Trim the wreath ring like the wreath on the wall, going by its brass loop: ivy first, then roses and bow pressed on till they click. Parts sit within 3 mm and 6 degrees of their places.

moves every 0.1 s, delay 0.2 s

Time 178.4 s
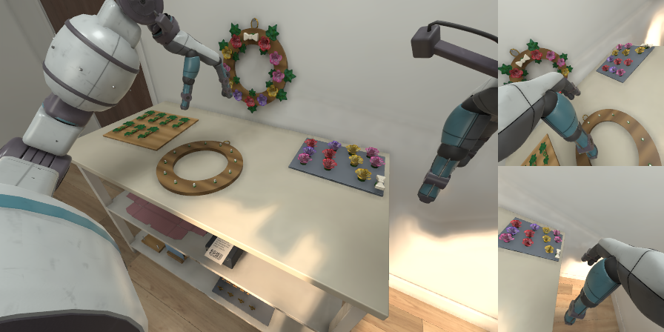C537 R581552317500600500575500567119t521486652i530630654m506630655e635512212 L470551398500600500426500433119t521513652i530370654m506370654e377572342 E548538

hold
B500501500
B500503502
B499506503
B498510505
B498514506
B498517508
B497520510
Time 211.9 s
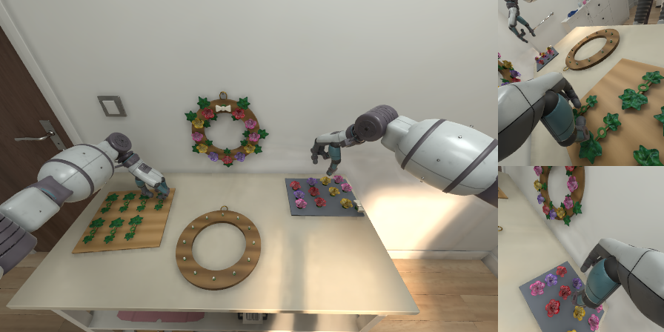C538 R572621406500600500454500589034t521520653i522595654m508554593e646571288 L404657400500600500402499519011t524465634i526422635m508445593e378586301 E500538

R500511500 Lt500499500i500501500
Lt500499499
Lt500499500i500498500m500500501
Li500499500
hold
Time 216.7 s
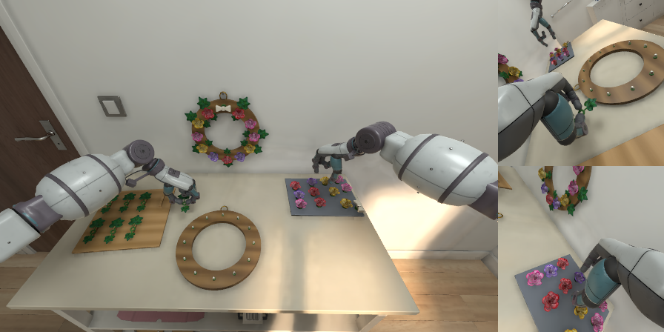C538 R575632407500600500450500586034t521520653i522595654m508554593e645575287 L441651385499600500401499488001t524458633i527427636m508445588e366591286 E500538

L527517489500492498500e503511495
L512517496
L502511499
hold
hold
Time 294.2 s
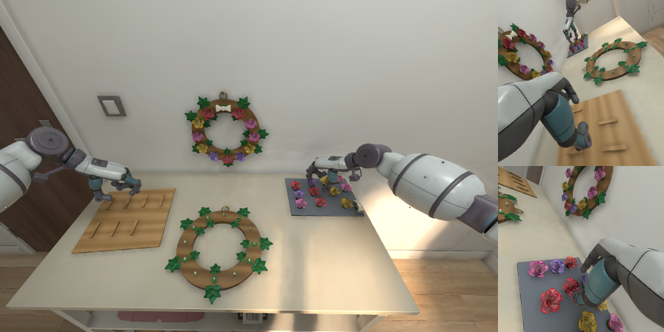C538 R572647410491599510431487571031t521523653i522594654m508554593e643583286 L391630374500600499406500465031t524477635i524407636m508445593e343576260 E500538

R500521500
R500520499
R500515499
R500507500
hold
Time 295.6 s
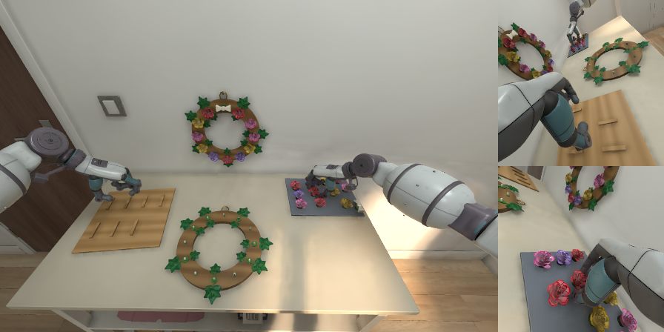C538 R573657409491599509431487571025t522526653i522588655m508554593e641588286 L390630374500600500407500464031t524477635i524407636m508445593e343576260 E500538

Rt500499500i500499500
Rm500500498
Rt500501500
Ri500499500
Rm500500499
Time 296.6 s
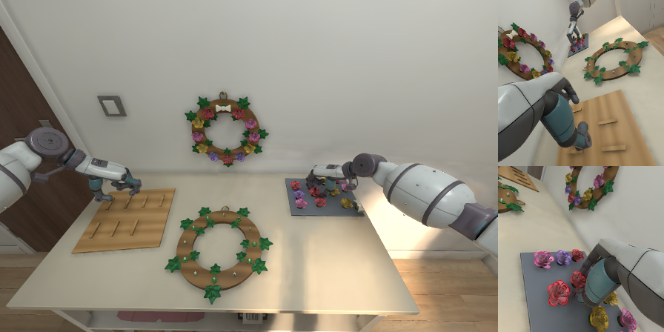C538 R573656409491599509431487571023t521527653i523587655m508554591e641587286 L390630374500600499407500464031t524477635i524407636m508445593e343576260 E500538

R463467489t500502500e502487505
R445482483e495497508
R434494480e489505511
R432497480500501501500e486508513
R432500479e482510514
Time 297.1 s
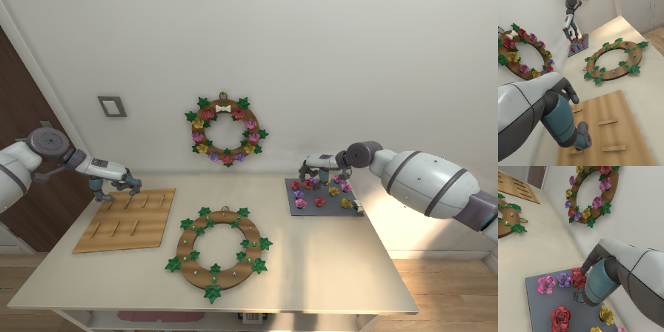C538 R559642405491599509431487571023t521527653i523586655m508554590e642582288 L390630374500600499407500464031t524477635i524407636m508445593e343576260 E500538

R433500479
R433498480
R432501479 L500501500
R432500479
R432499479t500501500e465516521
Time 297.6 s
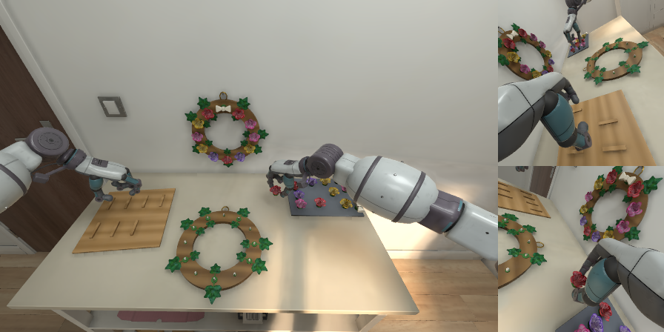C538 R525642395491599509432487572022t521528653i523586655m508554590e632588295 L390630375500600500407500464031t524477635i524407636m508445593e343576260 E500538

R433499479e462515521
R432500479e459515521
R432500479
R434501479t500502500i500498500
R440502482
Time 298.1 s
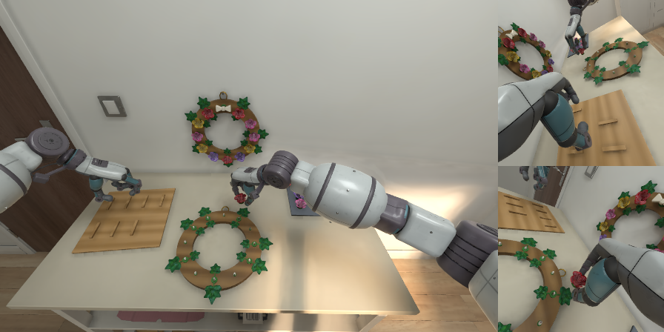C538 R491641384491599509432487572022t521528653i523586655m508554590e614596305 L391630374500600499407499464031t524477635i524407636m508445593e343576260 E500538

R449506485e460512511
R467511490i500498499
R484513494
R497510498500501500500
hold
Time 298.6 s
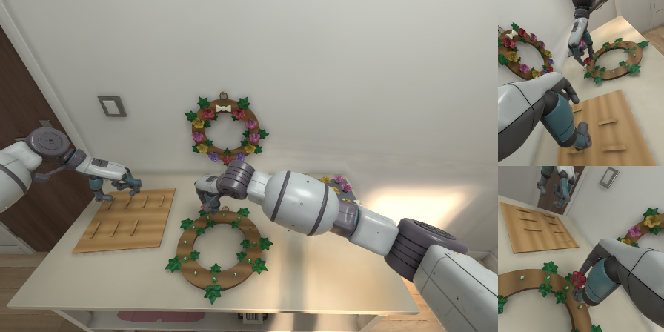C538 R464643376491599509432487572022t521528653i523586655m508554590e594604311 L391630375500600500407500464031t524477635i524407636m508445593e344576260 E500538

hold
R500500500
hold
R500504501
R500511502501500500500
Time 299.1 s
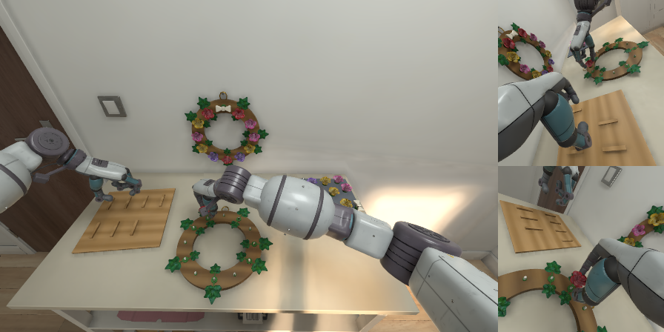C538 R462646375491599510432487572022t521528653i522586655m509554590e592605310 L391630374500600500407500464031t524477635i524407636m508445593e343576260 E500538

R500515501
R500514500
R500509500
hold
hold
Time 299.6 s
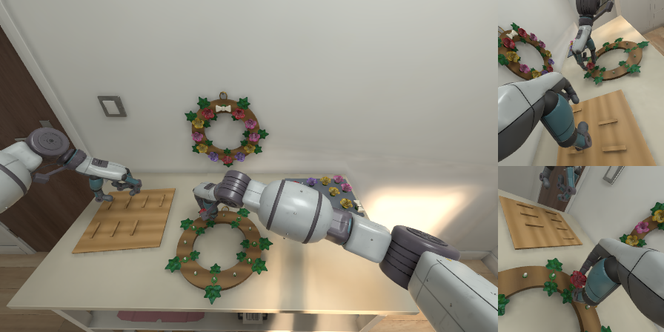C538 R462651376491599510432486572022t521528653i522586655m509554590e592607309 L391630374500600499407500464031t524477635i524407636m508445593e343576260 E500538

hold
R500501501
R500502502
R500503502
R500503501
R500503500
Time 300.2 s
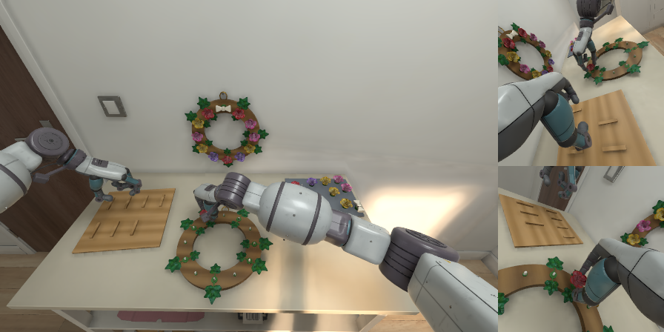C538 R462652376491599510432486572022t521528653i522586655m509554590e592608309 L391630374500600500407500464031t524477635i524407636m508445593e343576260 E500538

R500503500
hold
hold
hold
Ri500498500
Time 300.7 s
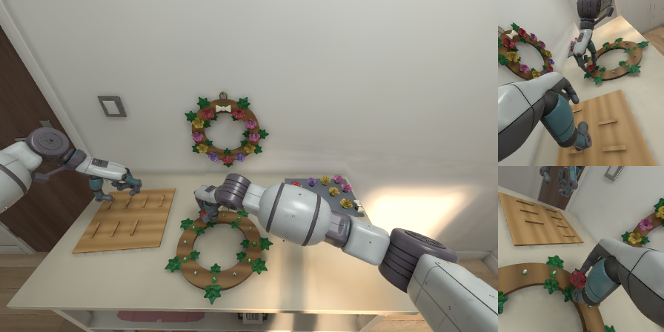C538 R462654376491599510432486572022t521528653i522586655m509554590e592609308 L391630374500600500407500464031t524477635i524407636m508445593e343576260 E500538

Rt500501500i500499500
Rt500499500i500501500
hold
Rt500499500i500501500
Rt500499500i500501500
Rt500497500i499503500
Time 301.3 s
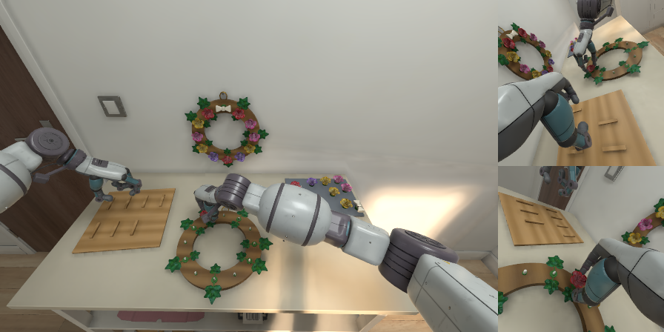C538 R462654376491599510432486572024t521527654i522587655m509554590e592609308 L391630374500600500407500464031t524477635i524407636m508445593e343576260 E500538

Rt500494500i499506500m500500501
Rt500496500m500500502
hold
hold
Ri500501500m500500501
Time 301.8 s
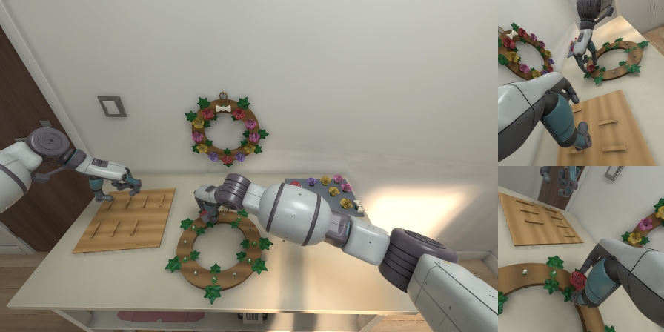C538 R462654376491599510432486572031t521522654i522593655m509554591e592609308 L391630374500600500407500464031t524477635i524407636m508445593e343576260 E500538

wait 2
R500499500
R501493500
R504485501
R518478502e518486503
R536478504e532482498
R555485507499501500500e545482490
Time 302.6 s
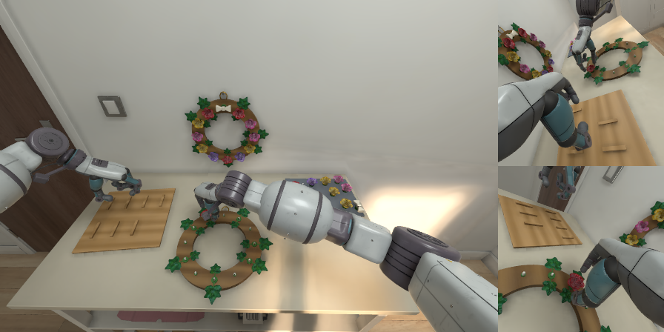C538 R463650376491599511432486572032t521522654i522594655m509554593e592608309 L391630374500600500407500464031t524477635i524407636m508445593e344576260 E500538

R566494508e550484483
R571501508498501499500e552484478
R571501508e550482476
R570499509e548479476
R571501508498500499500
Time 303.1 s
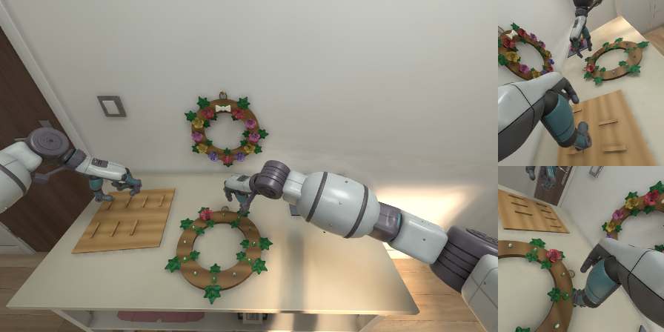C538 R493645380492599510433487573032t521522654i522594655m509554593e613599303 L390630374500600500407500464031t524477635i524407636m508445593e343576260 E500538

R571500508
R571499509499501499500
R571501509499501499500e535478474
R571501509498501499500e532477475
R570499509e529478475
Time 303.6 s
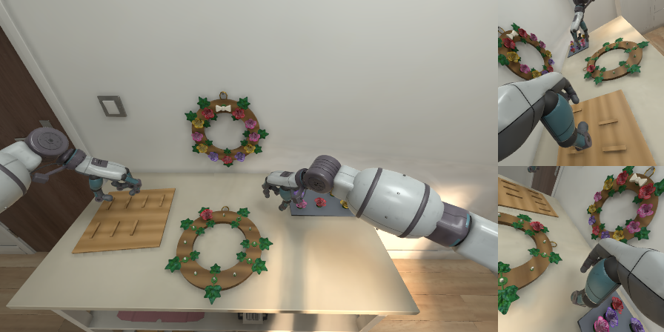C538 R529645384493599508434489574032t521522654i522594655m509554593e636589290 L390630374500600500407500464031t524477635i524407636m508445593e343576260 E500538

R570500508499501499500e526481475
R570500508499501499500e523482477
R571500509499501499500
R571500509
R570501508499501499500
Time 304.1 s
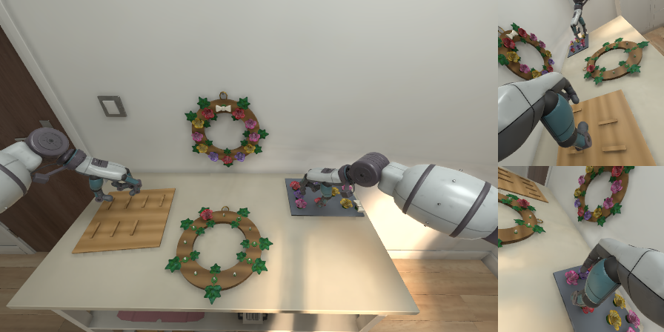C538 R564645388494600506434491575032t521522654i522594655m509554593e651579277 L391630374500600500407500464031t524477635i524407636m508445593e343576260 E500538

R564502507
R555502507499501499500e507492491
R539504505499500499500
R523505503
R509506501
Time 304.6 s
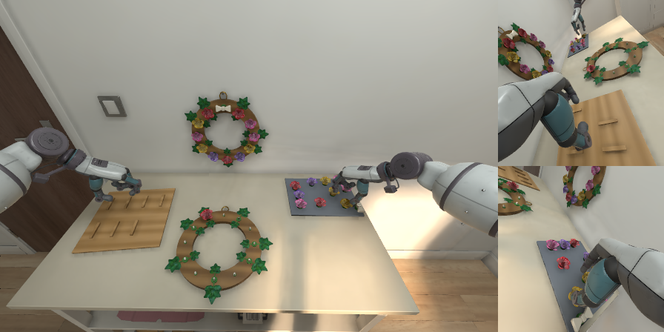C538 R596645392495600505435493576032t521522654i522594655m509554593e657574269 L390630374500600500407500464031t524477635i524407636m508445593e343576260 E500538

hold
hold
hold
R499500500500508500500t500499500i500501500
R499500500500516500500t501498500i500502500
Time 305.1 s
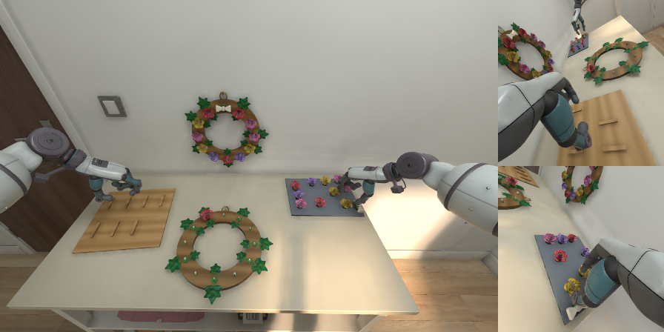C538 R600647393496600505435494576032t521522654i522594655m509554593e658574268 L391630374500600500407500464031t524477635i524407636m508445593e343576260 E500538

R499500500500521500500
R499500500500521499500t500499500
R498500500500520499500
R498500500500520500500
R498500500500520500500
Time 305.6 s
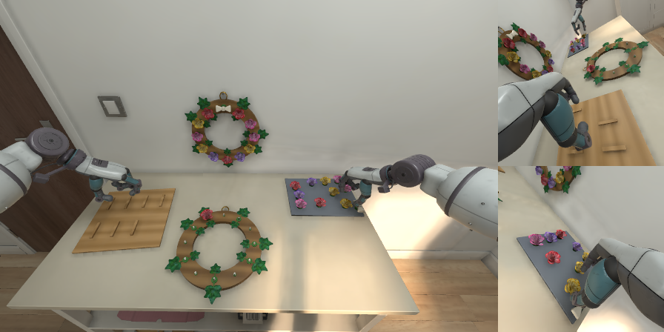C538 R600647393498600505459494591035t522520654i522596655m509554593e659572266 L391630375500600500407500464031t524477635i524407636m508445593e343576260 E500538

R499500500500521500500
R498500500500521499500
R498501500500520499500
R498501501500520499500e495507506
R499501501500519499500
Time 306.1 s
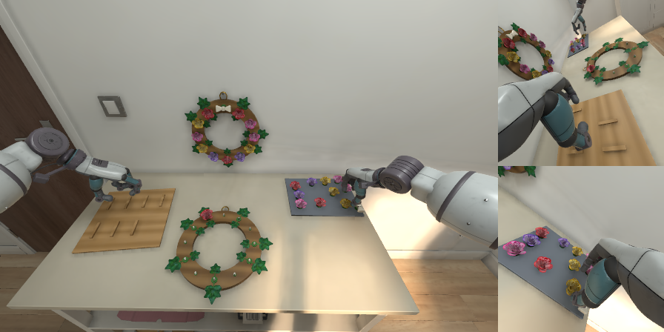C538 R599647393500600506494494600035t521520654i522596655m509554593e659575266 L391630374500600500407500464031t524477635i524407636m508445593e343576260 E500538

R499499501500513500500
R499500500500505500500
hold
hold
hold
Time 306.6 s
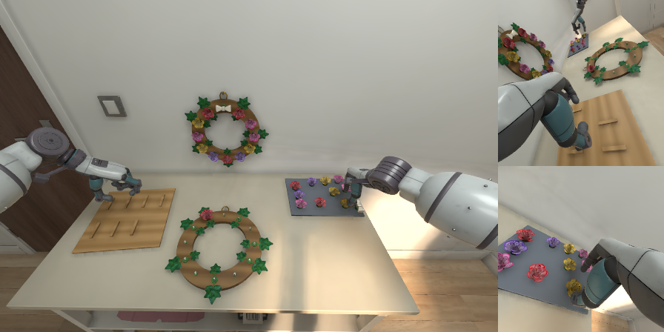C538 R599647394502600506515494599035t521520654i522596655m509554593e657578268 L391630374500600499407500464031t524477635i524407636m508445593e343576260 E500538

R500505499
R500511499
R500519499500499500500
R500521500
R500520499
R500515500
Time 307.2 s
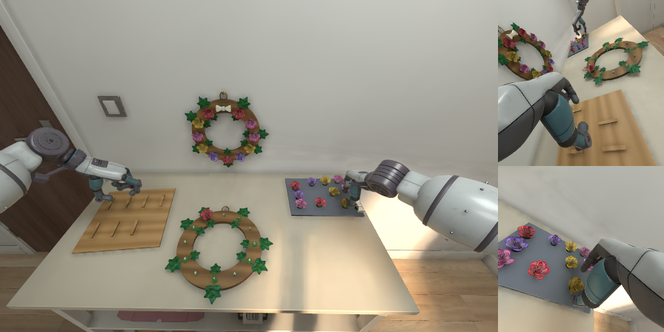C538 R599650393502600506515494599035t521520654i522596655m509554593e656579268 L391630374500600500407500464031t524477635i524407636m508445593e343576260 E500538

R500508500
hold
hold
Rt500503500i500498500
Rt500506500i500494500
Rt500509500i501491500
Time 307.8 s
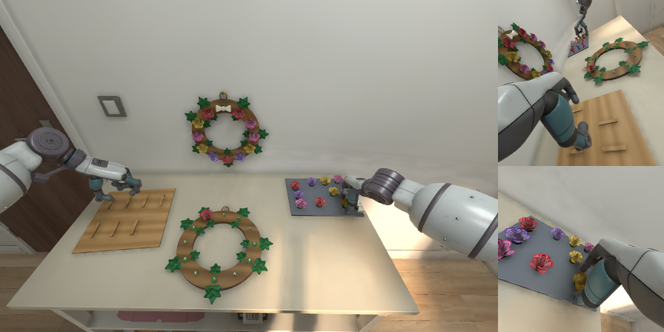C538 R599657393502600506514494599035t521520654i522596655m509554593e655582268 L391630374500600500407500464031t524477635i524407636m508445593e343576260 E500538

Rt500506500i500494500
Rt500500499i500499500
Rt500500499i500498499m500500499
hold
Rt500502500m500500498
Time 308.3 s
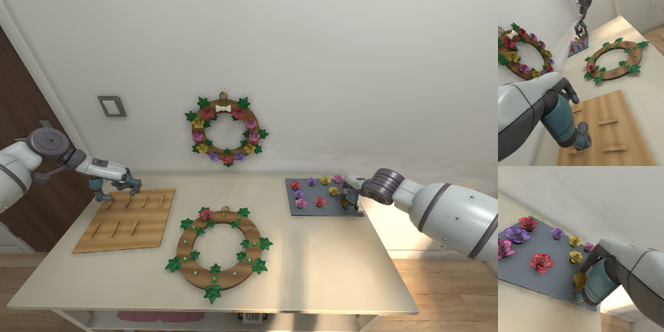C538 R599657393502600506514494599026t521526654i522590655m509554593e655582268 L391630374500600500407500464031t524477635i524407636m508445593e343576260 E500538

hold
Ri500499500
hold
hold
R500493500
R499484500
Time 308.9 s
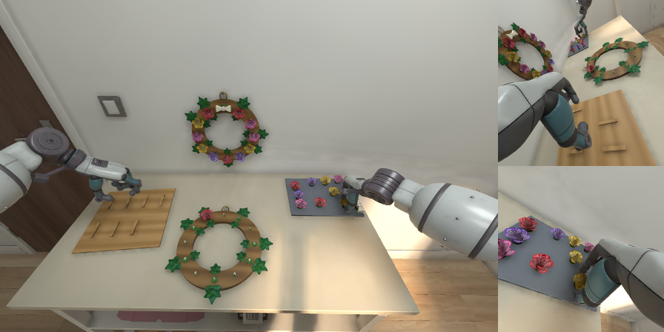C538 R599657393502600506514494599026t521526653i522590654m509554591e655582268 L391630374500600500407500464031t524477635i524407636m508445593e343576260 E500538

R493471499500499500500
R484464497500498500500e503487504
R465468494500497500500e498493510
R447480490500497500500e490503516
R434493487499496500500t501501500e483513521
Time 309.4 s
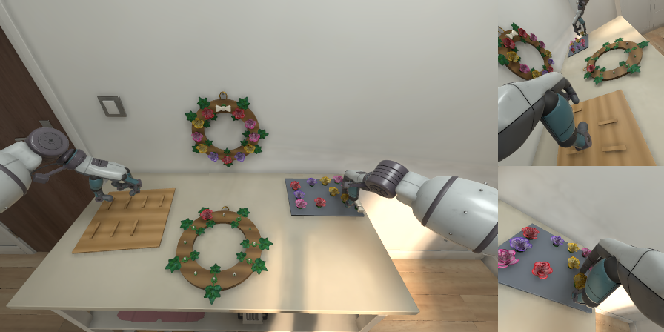C538 R596647393502600506513494599026t521526653i522589654m509554591e656579268 L390630374500600499407500464031t524477635i524407636m508445593e343576260 E500538

R432497488499496500500e479516524
R433501488499496500500e477518526
R433501488500496500500e474519527
R433499488500495500500t500501500e471519528
R432499488500495500500e468518528
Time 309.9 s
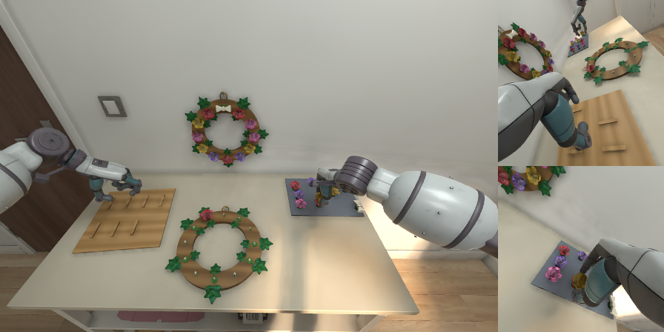C538 R566642387501600506507494600026t522526653i522589654m509554591e648584278 L391630374500600499407500464031t524477635i524407636m508445593e343576260 E500538

R432500488500496500500e465518529
R433500488500496500500e462518529
R433502487499496500500e460518528
R433500487500496500500e457517528
R433500487500496500500e454515527
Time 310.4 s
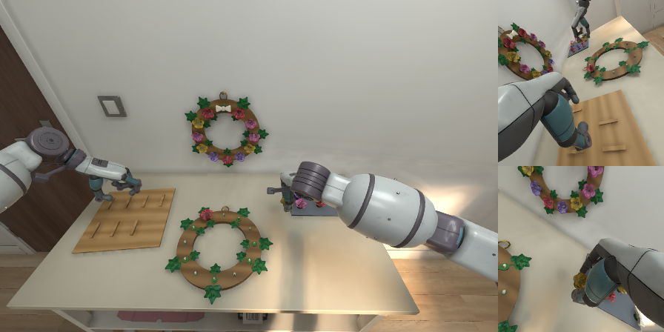C538 R532642380501600506499494600026t522526653i522589654m509554591e632593292 L391630374500600499407499464031t524477635i524407636m508445593e343576260 E500538

R433500487500495500500e452514526
R433499488500495500500e450512525
R433501488500496500500e448512523
R433501488500496500500e446511521
R433499488500496500500e445508519
